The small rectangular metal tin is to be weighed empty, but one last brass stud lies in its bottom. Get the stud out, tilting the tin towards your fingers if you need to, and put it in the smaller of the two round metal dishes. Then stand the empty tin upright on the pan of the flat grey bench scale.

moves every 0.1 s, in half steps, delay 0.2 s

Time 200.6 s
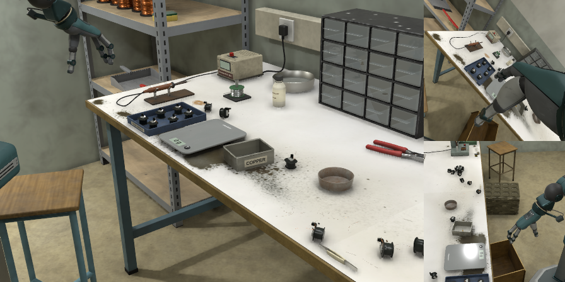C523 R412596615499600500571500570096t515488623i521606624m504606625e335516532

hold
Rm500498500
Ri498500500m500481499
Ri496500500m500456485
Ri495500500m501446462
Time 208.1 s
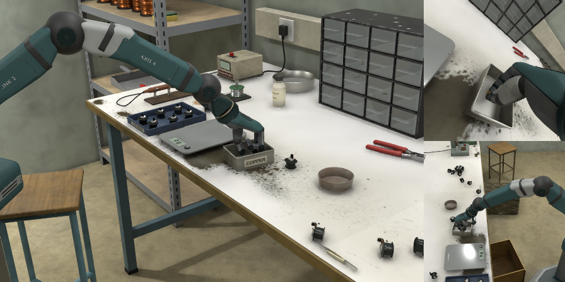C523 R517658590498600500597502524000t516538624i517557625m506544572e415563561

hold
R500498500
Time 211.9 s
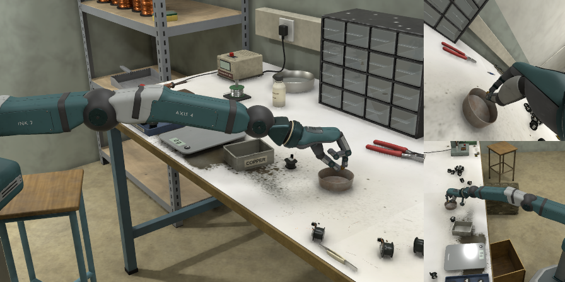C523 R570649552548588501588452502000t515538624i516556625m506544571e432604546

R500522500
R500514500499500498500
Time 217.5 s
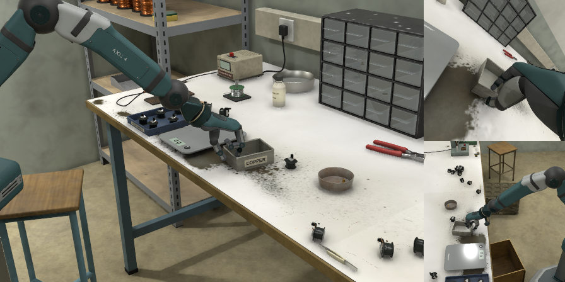C523 R505654584513599504597487520011t515528624i515565625m506544574e404549557

Rt500505500i500495500
hold
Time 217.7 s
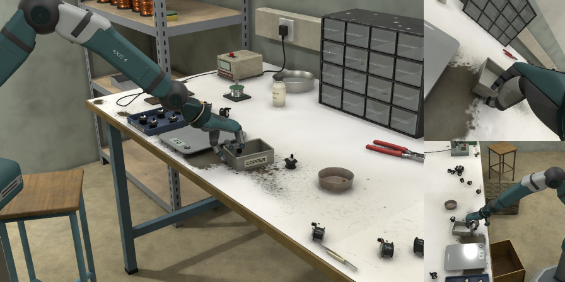C523 R505654584513599504597487520011t515528624i515565625m506544574e404550557

Rt500505500i500495500
Rt500504500i501495500
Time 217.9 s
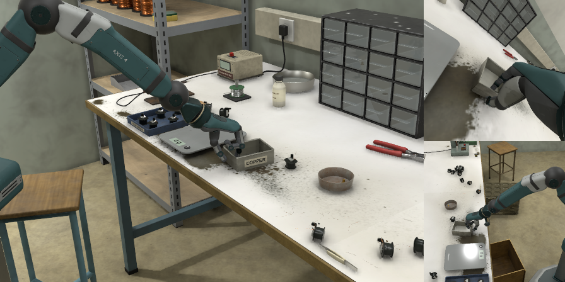C523 R505654584513599504597487520008t515530624i515563626m506544574e404550557

Rt500504500i501495500
Rt500504500i501494500
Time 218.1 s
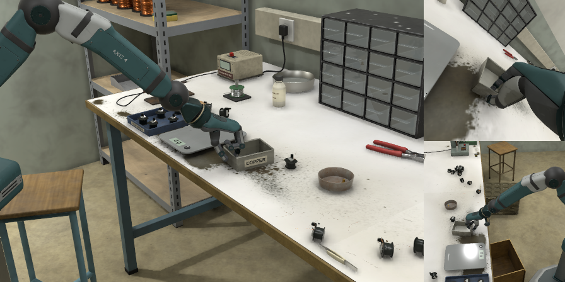C523 R505654584513599504597487520004t515533624i516560626m506544574e404550557

Rt500504500i500494500
Rt500504500i500495499
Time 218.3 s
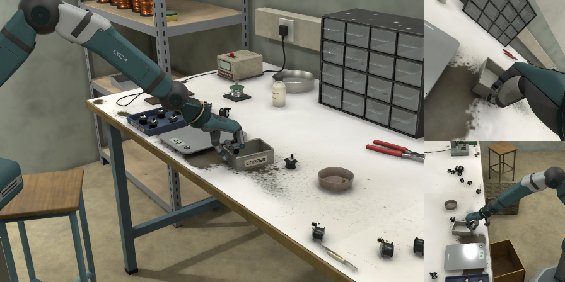C523 R505654584513599504597487520000t515536624i516556626m506544574e404550557

Rt500504500
Rt500505498i501493498
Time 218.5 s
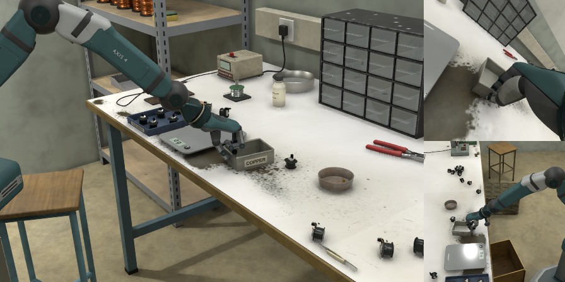C523 R505654584513599504597487520000t515538624i516553626m506544574e404550557

Rt502517493i504482493m500500497
Rt503527487i506471485
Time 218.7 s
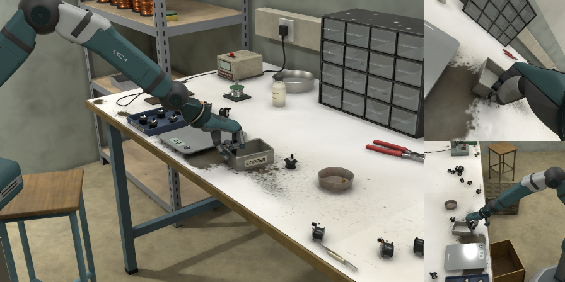C523 R505654584513599504597487520000t515539625i516553626m506544574e404550557

Rt504530485i507469483m500500497
R500498500m500500497
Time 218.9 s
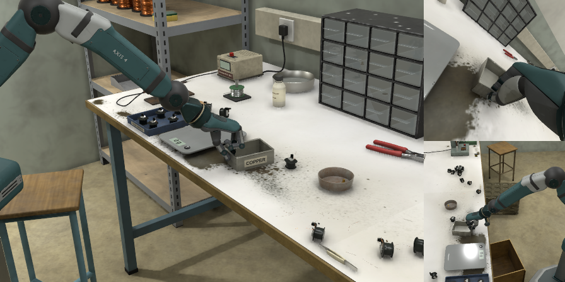C523 R505654584513599504597487520000t515540624i517551625m506544572e404550557

R500486500m500500497
R500470500m500500497
R500454500m500500497
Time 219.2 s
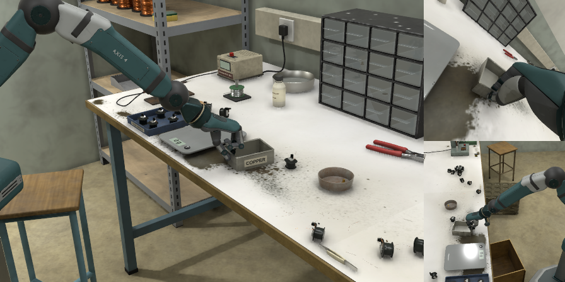C523 R505654584513599504597487520000t515540624i517550625m506544570e404550557

R500448500
R500458500m500500497
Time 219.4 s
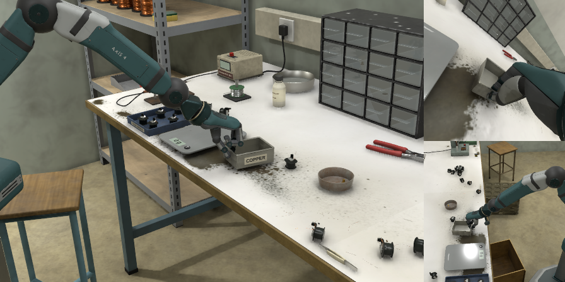C523 R505651584513599504597487520000t515540624i517550625m506544568e403548557

R500470500
R500484500t505529485m500500497
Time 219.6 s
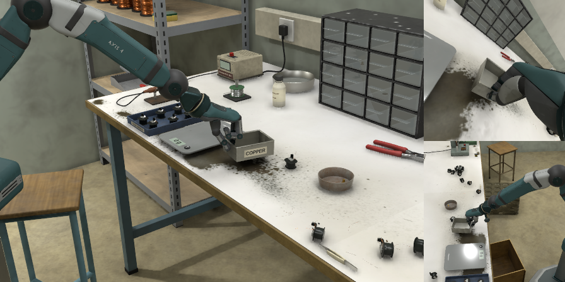C523 R505646584513599504597487520000t515540624i517550625m506544566e401546556

hold
hold
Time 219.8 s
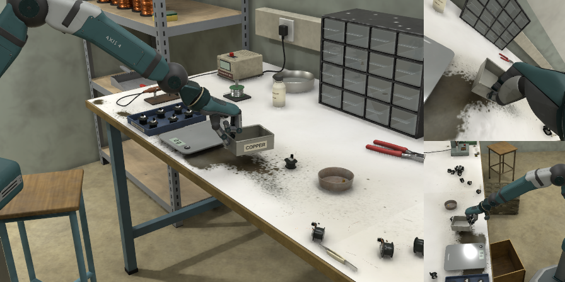C523 R505642584513599504597487520000t515540624i517550625m506544565e399545556

hold
R490496513500496500500
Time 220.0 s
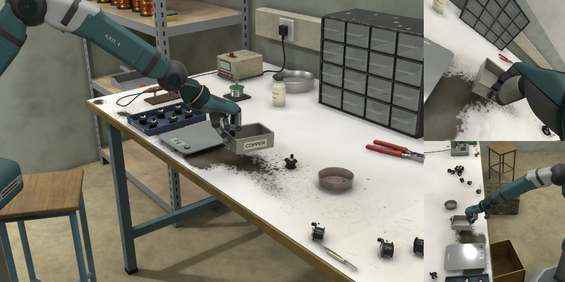C523 R505641584513599504597487520000t515541624i517551625m507544563e399545556

R480490530500494500500
R468484551500490500500
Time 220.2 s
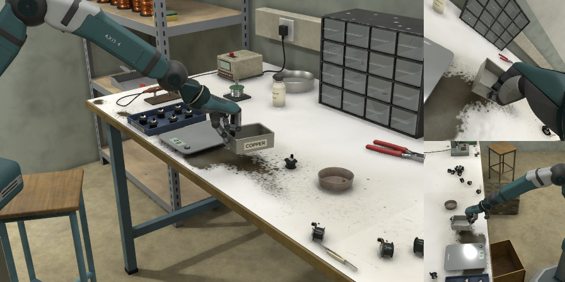C523 R504641584513599504597487520000t515541624i517551625m507544563e399545556

R457482567500486500500
R449482579500484500500
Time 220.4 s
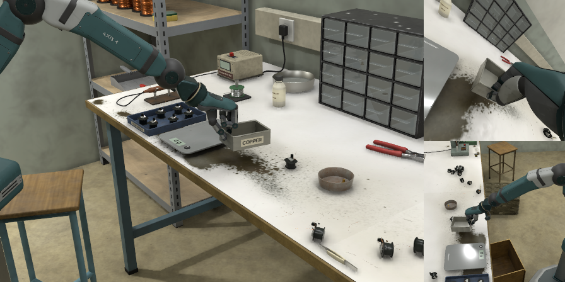C523 R502640588513599504596487523000t515541624i517551625m507544563e397544557

R445486585500482500500
R442496588500482500500
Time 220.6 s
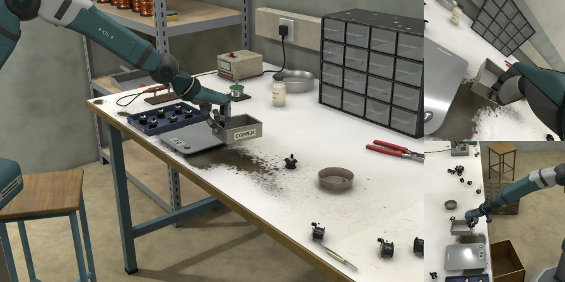C523 R497638596512599505595487529000t515541624i517551625m507544563e394542559

R444504587500482500500
R450514580501484502500
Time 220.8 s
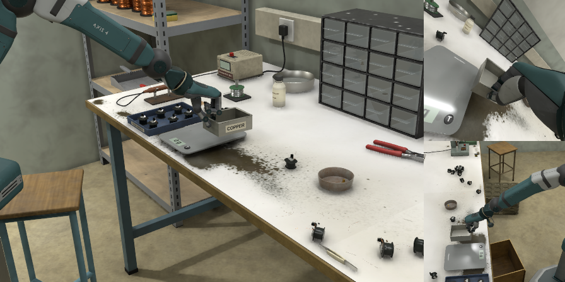C523 R491637605512599506593487535000t515541624i517551625m507544563e391540561

R456522569501486502500
R469534548500490500500
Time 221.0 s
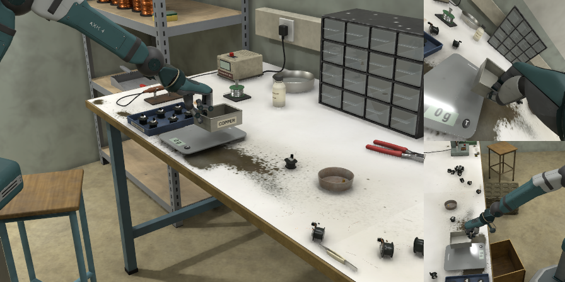C523 R485638614512599506590487541000t515541624i517551625m507544563e389540563

R481542528502494499500
R493540514
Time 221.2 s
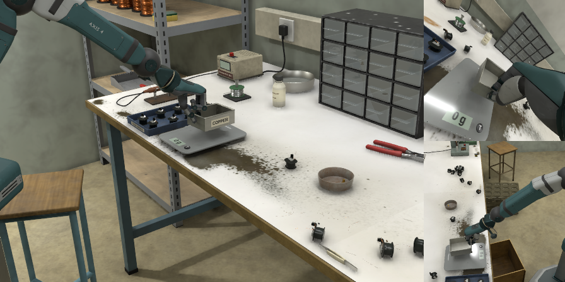C523 R481641620511599507588487546000t515541624i517551625m507544563e389540566

R498530505
R499520503
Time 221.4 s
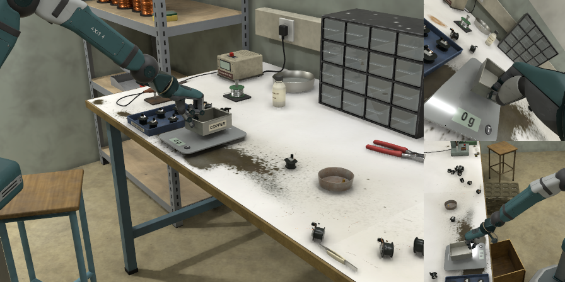C523 R480646622511599507587487547000t515541624i517551625m507544563e390542568

R498512501
R500506500
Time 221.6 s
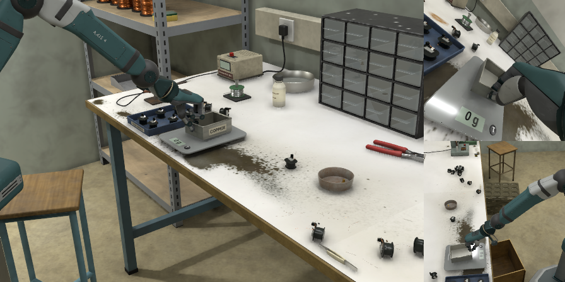C523 R480649623511599508587487547000t515541624i517551625m507544563e391543569

hold
Rt506529485m500501500
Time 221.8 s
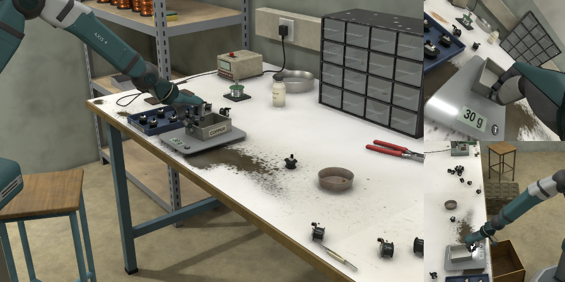C523 R479650623511599508587486547000t515541624i517551625m507544563e392543569

hold
Rt505522490i505476488
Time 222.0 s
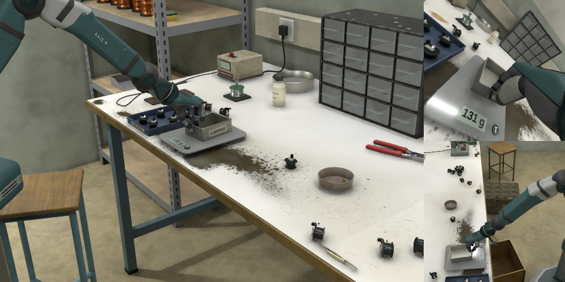C523 R480650623511599508587486547000t515541624i517551625m507544563e392544569

Rt501508497i501492497
Rt500499500i500501500m500499500
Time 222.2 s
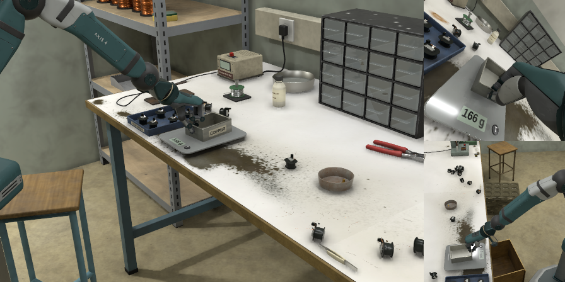C523 R480650623511599508587486547000t515541624i517551625m506545563e392544569

Rt500497500i500503500
Rt500495500i500504500
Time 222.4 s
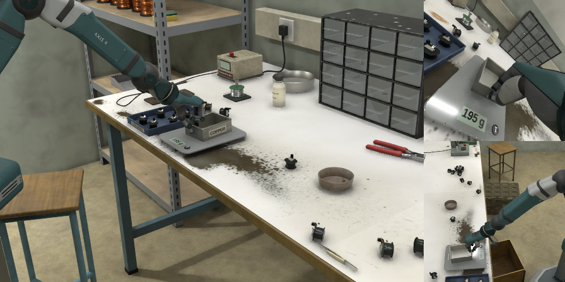C523 R480650623511599508587486547000t515540624i517551626m506545563e392544569

Rt500487500i498517500m500498503
Rt500489500i498514499m500499507
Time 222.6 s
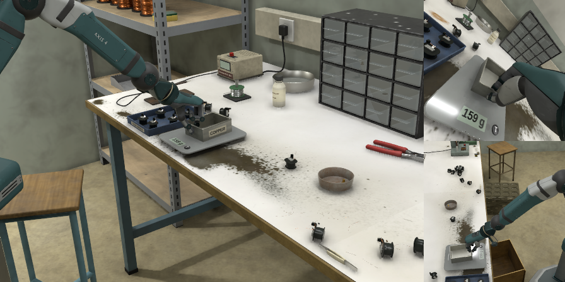C523 R479650623511599508587486547000t515538624i517553626m507544563e392544569

Rt500495500i499508499m500500505
Rm500500503
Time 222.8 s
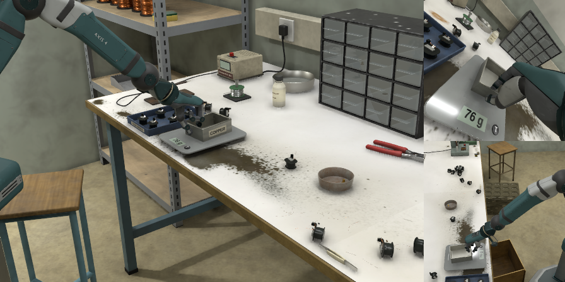C523 R480650623511599508587487547007t515531624i516562626m507543565e392544569

Ri500499501m500500502
R500496500m500500502
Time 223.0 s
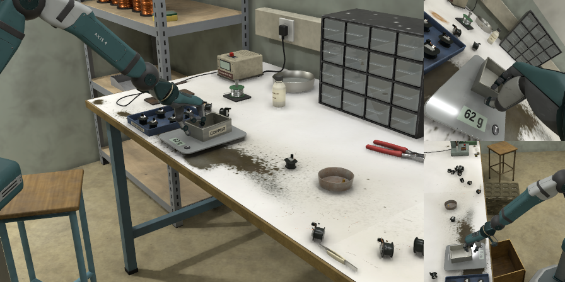C523 R480650623511599508587487547012t515528624i515567625m507543569e392544569

R500482500m500500502
R497464499m500500502
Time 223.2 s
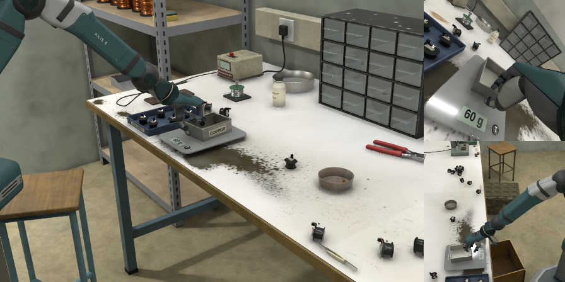C523 R480650623511599508587487547011t515528624i515567625m507543570e392544569

R495444498m500500502
R488432492m500500502
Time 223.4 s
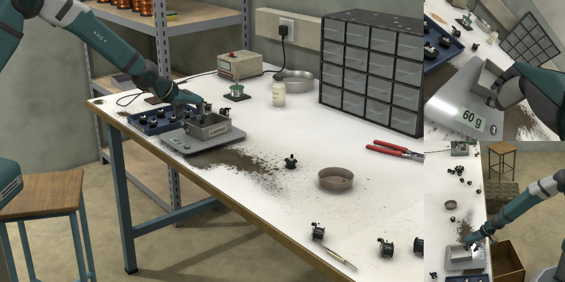C523 R479647623511599508587487547011t515528624i515566626m507543571e391543569

R467432479m500500502
R445440467m499501502
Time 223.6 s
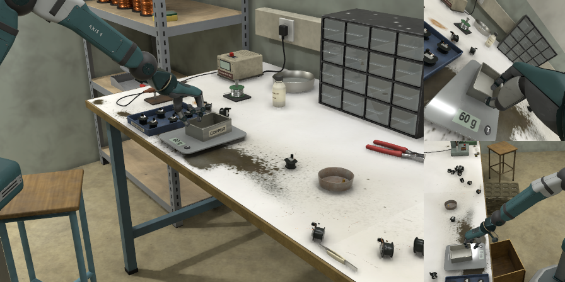C523 R479641622511599508587486547011t515528624i515566626m507543572e389541567

R438448463
R442458466
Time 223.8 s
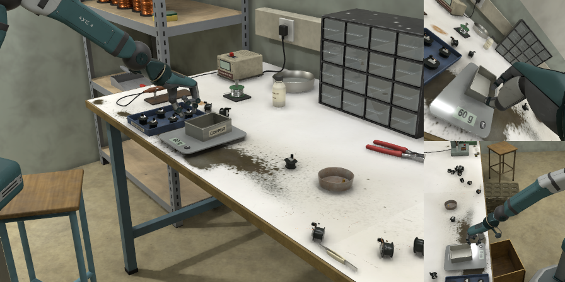C523 R474633620511599508587486547011t515528624i515566626m507543573e383537564

R456472473
R472484481499500503500
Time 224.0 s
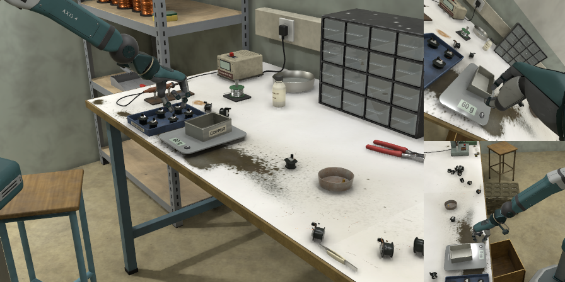C523 R468628616512599508587486547011t515528624i515566626m506543574e375533560

R488494492
R497498499
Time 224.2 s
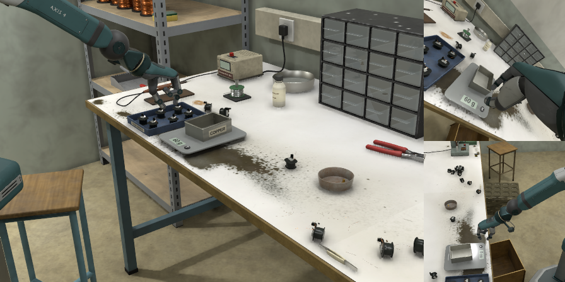C523 R463625613512599508587486547011t515528624i515566626m506543574e369530557

hold
hold
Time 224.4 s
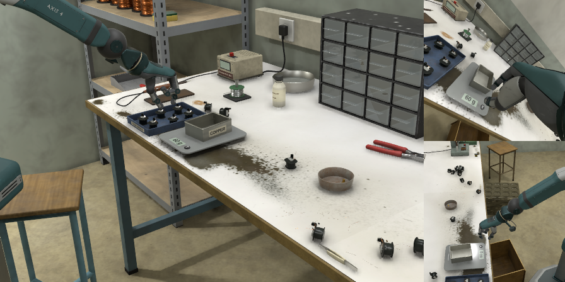C523 R462625613511599508587487547011t515528624i515566626m506543574e368530556

hold
hold
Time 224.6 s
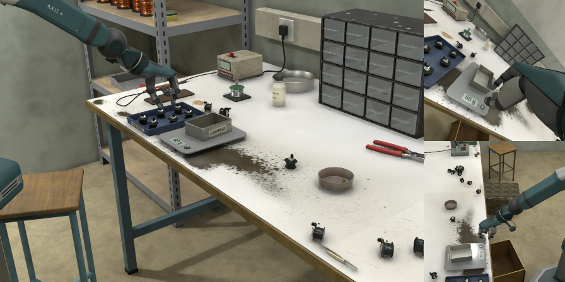C523 R462625613511599507587487547011t515528624i515566626m506543574e368530556

hold
hold
